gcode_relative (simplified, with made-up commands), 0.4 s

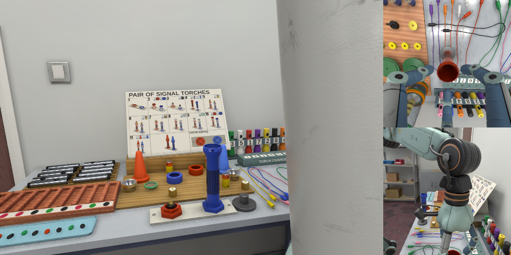R 382 -554 202, 0 0 -100, 70 71 0, 58, tips 0 -37 146, 32 19 147, -32 19 147. Base. Camera -134 303 351, 88 -43 -19, -45 -89 -3

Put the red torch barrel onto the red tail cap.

G91 G1 X3.1 Y0.9 Z-16.1 A0.0 B0.0 C0.0 S58.6
